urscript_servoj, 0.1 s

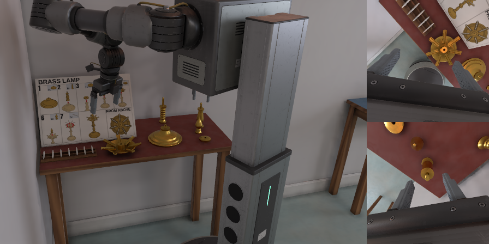R joints 76 43 -105 107 -69 -17 -147, 447 -294 854, 0 0 -100, 87 49 1, 60. L joints 93 32 -115 125 -72 -25 14, 456 234 943, 24 4 -97, 22 -98 1, 110. Torso joints 817. Base. Camera -706 910 1496, 66 -62 -42, -67 -74 4
servoj([1.3337, 0.7428, -1.8342, 1.8607, -1.2036, -0.2885, -2.5709]) # right
rq_move(116) # right
servoj([1.6311, 0.5652, -2.0102, 2.1834, -1.2485, -0.4326, 0.2399]) # left
rq_move(0) # left
set_torso([0.817])
set_base([0.000, 0.000, 0.0000])

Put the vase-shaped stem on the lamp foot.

servoj([1.2993, 0.7376, -1.8421, 1.8232, -1.1692, -0.3070, -2.6079]) # right
servoj([1.6313, 0.5643, -2.0100, 2.1827, -1.2488, -0.4319, 0.2401]) # left
